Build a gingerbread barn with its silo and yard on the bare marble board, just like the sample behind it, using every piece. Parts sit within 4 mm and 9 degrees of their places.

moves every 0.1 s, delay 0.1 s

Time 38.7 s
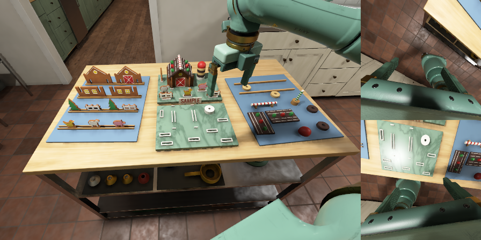C548 R535574349500600500590500543110e599534320 L387574275500600501591499542110e366544210 E475548

Re499510503 L500500500500500500500e497508505
R500500499e499511504 Le497508505
R500500499e498512504 L500500500e497508505
Re498512504 Le497507505
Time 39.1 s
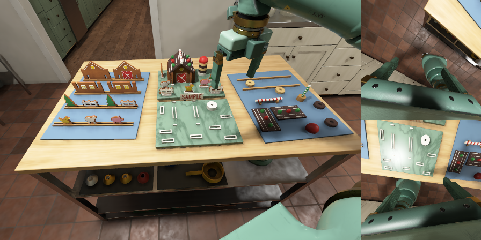C548 R536566346500600500590500543110e600530318 L389565272500600500591500542110e366538209 E475548

Re498511504 Le498503503
Re498509503 L500500500e499496500
R500500499e498507503 Le499493497
Re499506502 Le500494498
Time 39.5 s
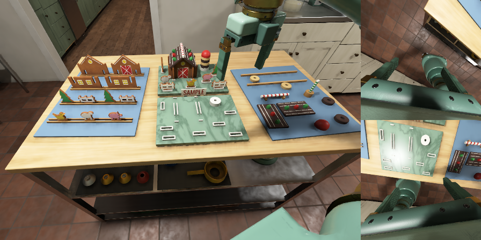C548 R538556343500600500590500543110e601526317 L390556269500600500591500542110e367530206 E475548

R500501500
Re500504502 L500500500e500495499
Re500504502 L500502499e502495497
Re500502500 Le501498498
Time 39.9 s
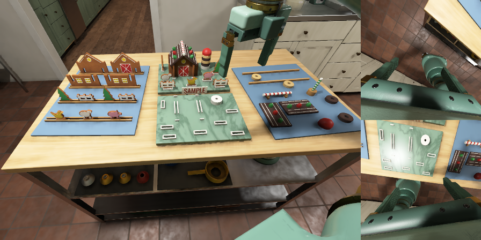C548 R538555342500600500590500543110e601525316 L391554268500600500591500542110e368526205 E475548

R500501500500501500500 L500500500
hold
hold
hold
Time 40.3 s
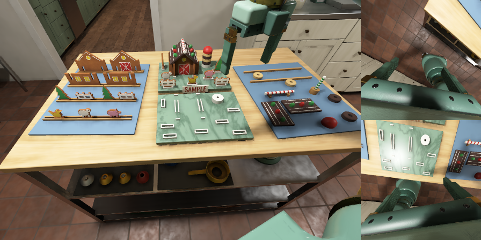C548 R538552341500600500591500542110e601523315 L391552267500600500591500542110e368523203 E475548

hold
R500500500 B501497497
B505490489
B510481479
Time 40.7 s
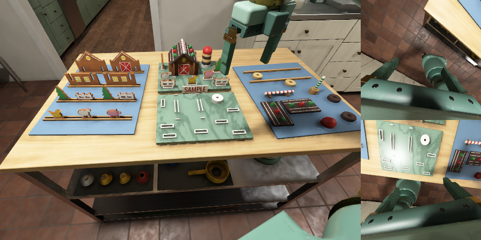C548 R538552341500600500591500542110e602523316 L391552267500600501591500542110e369523203 E475548

B514473469
B517465461
B520459454
B522455450
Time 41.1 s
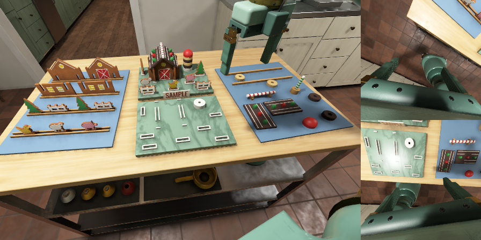C548 R539552341500600500591500542110e602523316 L391552267500600501591499542110e369523203 E475548

B522453447
B522453448
B521455451
B519460456
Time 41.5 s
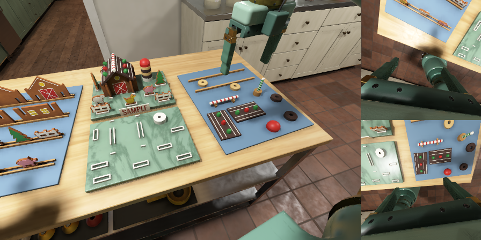C548 R538552341500600500591500542110e605523316 L391552267500600500591500542110e370523207 E475548

B516467463
L499500498500500500500 B513475471
L499500498 B509484482
hold
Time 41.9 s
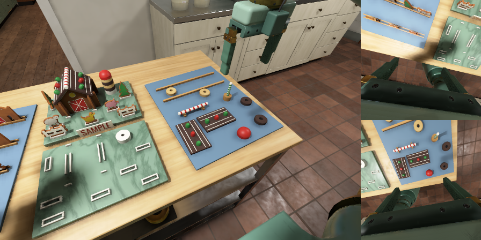C549 R538553341500600500591500542110e601523315 L391552267500600500591500542110e368523203 E475548

hold
hold
hold
hold
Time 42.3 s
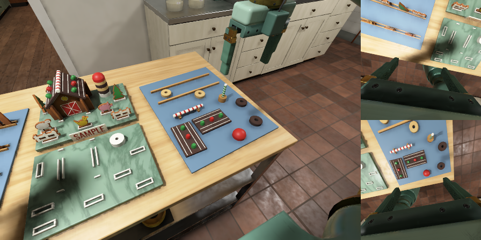C548 R538552341500600500591500542110e602523316 L391552267500600500591500542110e369523204 E475548

hold
hold
R501504507
R502510517500499500460e497502502
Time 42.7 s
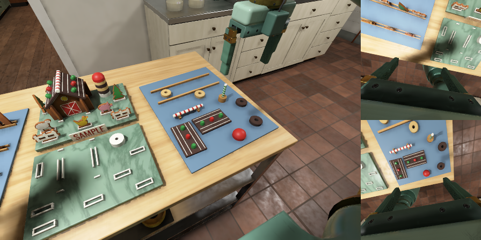C548 R538552341500600500591500542110e601523316 L391552267500600500591500542110e368523203 E475548

R502518528500498500460
R502524536501498500460
R503531543500498500462
R504535547501498500500
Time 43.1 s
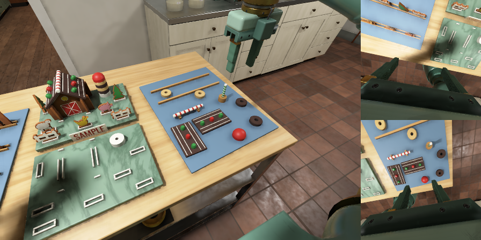C548 R539560352500600500590500544049e599527318 L391552267500600500591500542110e368523203 E475548

R504538547501498500500
R504539543501498500500
R503536533
R502532525502499500500
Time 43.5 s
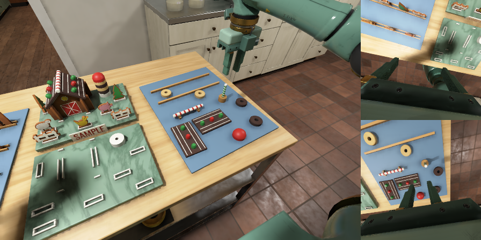C548 R541576372500600499589501546032e592536323 L391552267500600500591500542110e368523203 E475548

R501525515
R501518507
R501509502
hold
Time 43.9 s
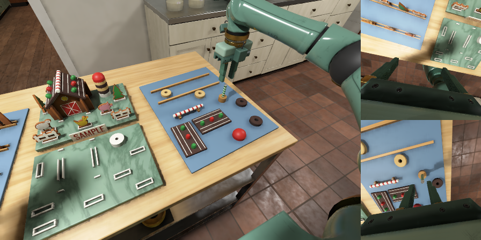C548 R541587379500600499588500547032e588542325 L391552267500600500591500542110e368523203 E475548

hold
hold
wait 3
R501499499
hold
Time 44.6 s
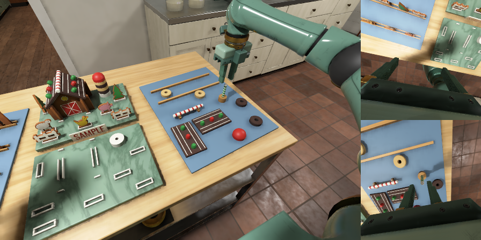C548 R541588379500600500588500547032e588542325 L391552267500600500591500542110e368523203 E475548

R500499500
hold
R500500500500499500496
R502506499499500500500
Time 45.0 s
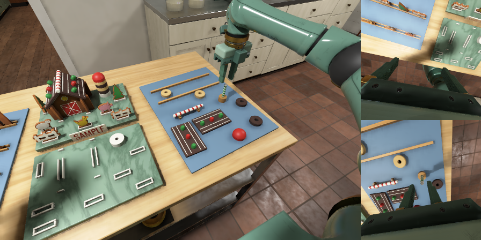C548 R541588379500600500588500547032e588542325 L391552267500600500591500542110e368523203 E475548

R503514499498500500496
R503519499
R501519500500500499496
R500516500
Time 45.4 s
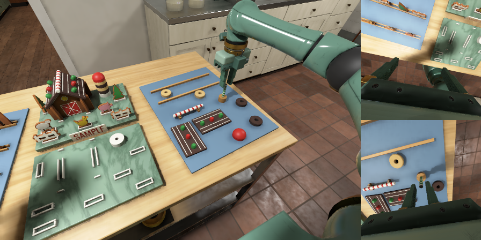C548 R542595379500600498588501548020e588544324 L391552267500600500591500542110e368523203 E475548

R500512499
R501507499
hold
hold
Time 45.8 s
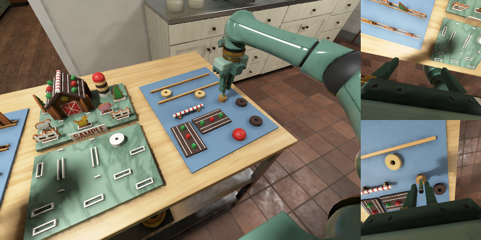C548 R542599379501600498588500547020e588547324 L391552267500600500591500542110e368523203 E475548

R500499500500500501496
hold
R500499500500500500496
R500499499
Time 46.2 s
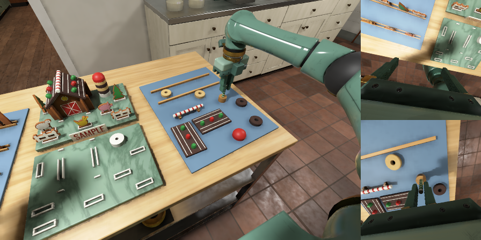C548 R542599379500600498588501548012e588547324 L391552267500600500591500542110e368523203 E475548

R500499499500500500497
hold
R500500500500500500497
hold
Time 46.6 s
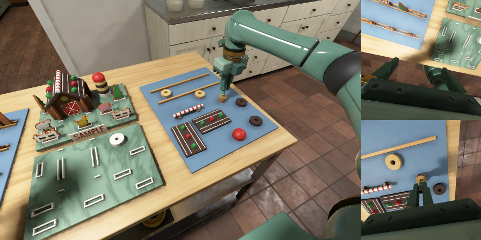C548 R542599379500600498588500548009e588547324 L391552267500600500591500542110e368523203 E475548

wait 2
E508500
E532498
E565497
E597495
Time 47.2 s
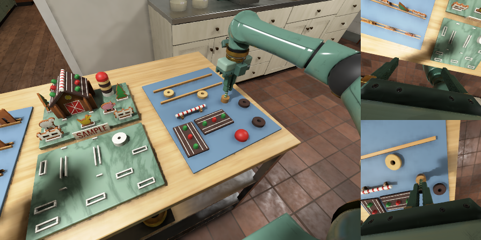C548 R548599377501600498590500544009e592547321 L392553271500600500592500538110e367523208 E477548

E616494
E619494
E603495
E572497
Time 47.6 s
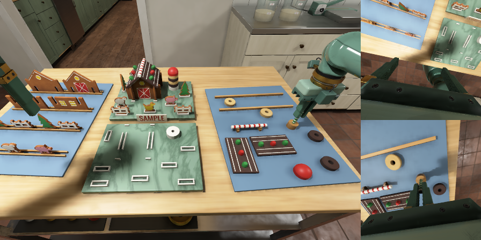C547 R607599341500600498600500501009e622547271 L420553313500600500600500495110e370524267 E503546

hold
hold
hold
hold
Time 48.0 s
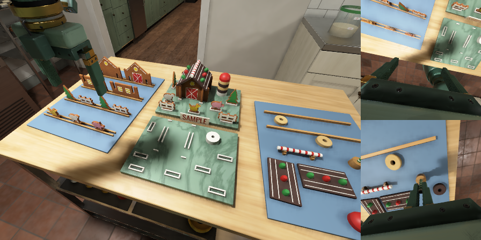C546 R630600312499600498597500477009e628548240 L443553329500600500596500470110e383524297 E517546

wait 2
R500498499
R500491499
R499482500
R495474501
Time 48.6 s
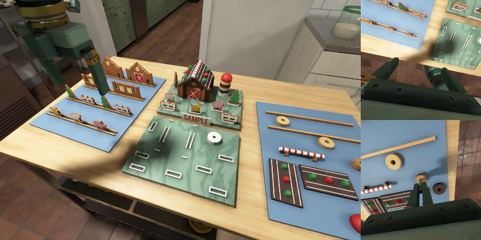C546 R631598311499600498597500476009e628547239 L443553330500600500595500470110e384524298 E517546

R488469502
R474469505500499500500
R461471508500498500500
R451477510500497500500
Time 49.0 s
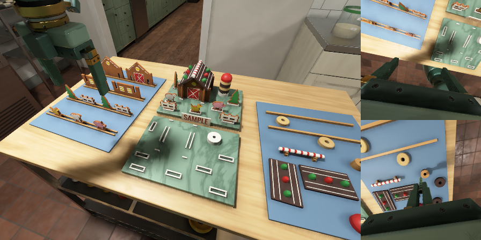C546 R625586312500600499597500477009e628541241 L443553330500600500595500470110e384524298 E517546

R446481511500497500500
R444486512500497500500
R443489512500496501500
R443492512500496501500
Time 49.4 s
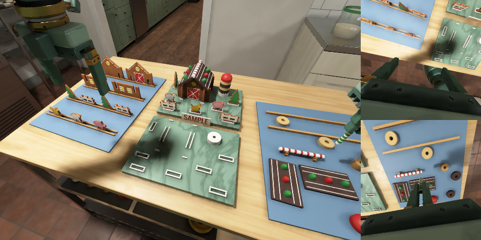C546 R599577318500600499598499482009e621535252 L443553330500600500595500470110e384524298 E517546

R443494512500497500500
R442496512500497500500
R441498512500497501500e473498529
R442500512501496501500
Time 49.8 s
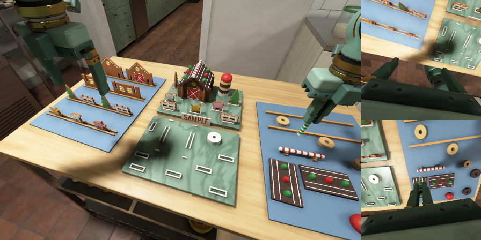C546 R574575324501600499599499486009e611531265 L443553330500600500595500470110e384524298 E517546

R442503512501496501500
R443505512501497500500
R443508512501497500500
R446512512501497500500
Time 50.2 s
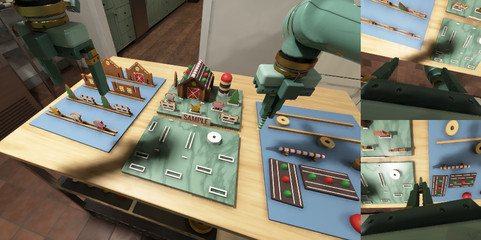C546 R549577329501600499600499492009e595531277 L443553330500600500595500470110e384524298 E517546

R450517511501497501500e462514520
R460521508501497501500
R472524506
R485521504
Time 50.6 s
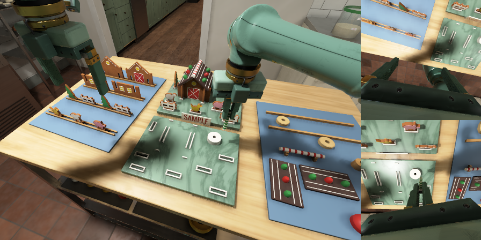C546 R529584333500600499600500496009e581537284 L443553329500600500595500470110e384524298 E517546

R494516501
R499509500
R501503500
hold
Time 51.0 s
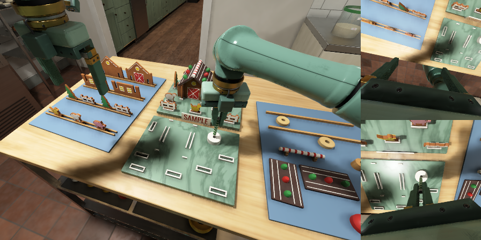C546 R526590334500600500600500496009e579539285 L443553330500600500595500470110e384524298 E517546

hold
hold
R500502500499500500500
R501504500
R501505500499500499500
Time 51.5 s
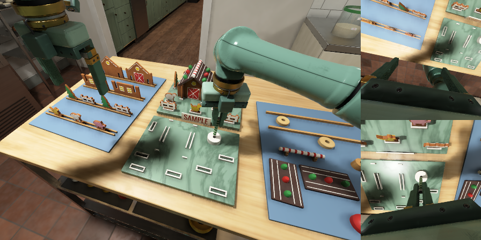C546 R527591334500600499600500496009e579540285 L443553330500600500595500470110e384524298 E517546

R501505499
R500505499500500500500
R500504500
R500504500
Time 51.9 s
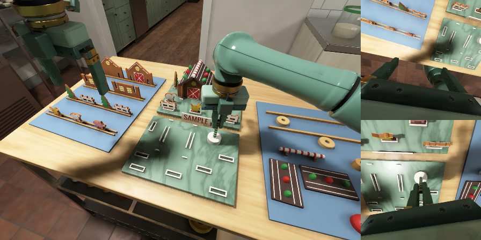C546 R527593334501600499600499496009e579541285 L443553330500600500595500470110e384524298 E517546

R500505499
R500505499
R500505499
R500505500
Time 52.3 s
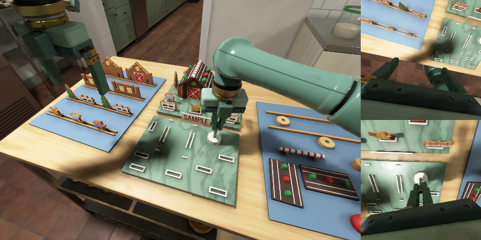C546 R527595334501600499600499496009e579543285 L443553330500600500595500470110e384524298 E517546

R500504500
R500502499
hold
hold
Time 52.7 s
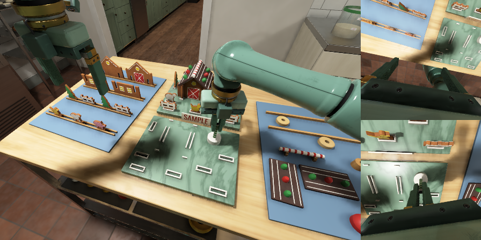C546 R527597334501600499600499496009e579544285 L443553330500600500595500470110e384524298 E517546

R500500500
hold
hold
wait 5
R500500500500500500517 L498502504500505500500
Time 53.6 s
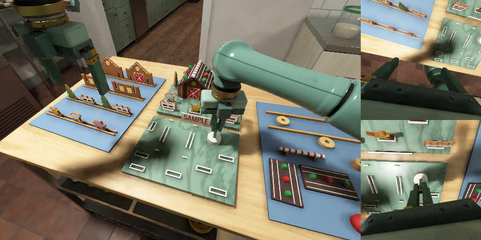C546 R527597334500600499600499496009e579543285 L443553330500600500595500470110e384524298 E517546

R500498500 L495505509500512500500e500502500
R500492499 L491509515500520500500e498506500
R500484499 L488512521500527500460e499510502
R500472499 L486516525500532500500
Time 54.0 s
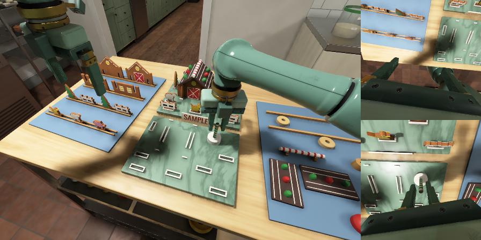C546 R527595334500600498600499496026e579543284 L441555333500600500589500454110e383525298 E517546

R500462500 L485518528500535500500
R500459500501500500500 L484519528500536500500
R500463499 L483520528500537500500
R500473499 L483521529500537500500
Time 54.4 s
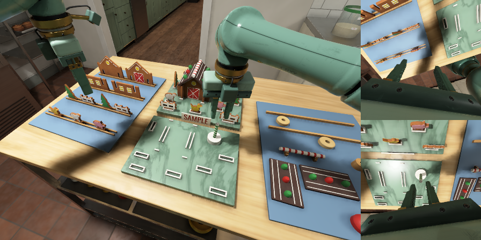C546 R527581334500600499600500496026e579533284 L435563345500600499555499416070e384531300 E517546

R499482499 L484523529501537500500
R500491500500500500500 L485524529501536500500
L485526527501534500500
L487527523501530500500
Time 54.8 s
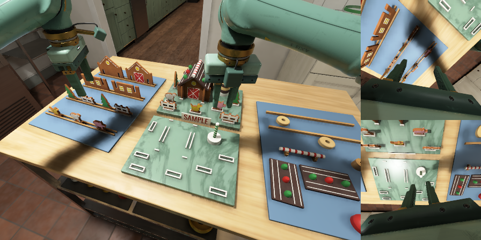C546 R527572334500600500600500496026e578527284 L428572358500600499502499400070e387539303 E517546

L489525518501523500500e508521505
L493521512501515501500
L497516506501508501500
L499508502501503500500
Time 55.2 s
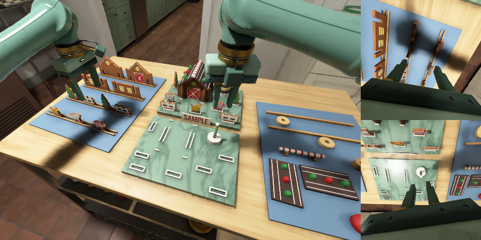C546 R527573334500600500600500496026e578527284 L423585367500600499466499406070e390549305 E517546

L500502500
hold
hold
hold
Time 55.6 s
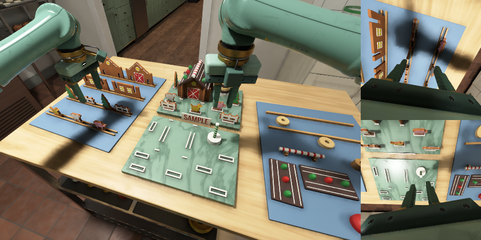C546 R527573334500600500600500496026e578527284 L423586367500600500465500406070e390549305 E517546

hold
L500499499
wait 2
L504501509500500500460
L508505518
L509511520501500499500
L507517518
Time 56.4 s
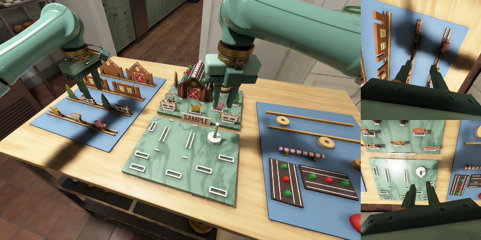C546 R527573334500600500600500496026e578527284 L424587371500600500465500406034e394550308 E517546

L504521511
L502524504
L501522500
L500517499
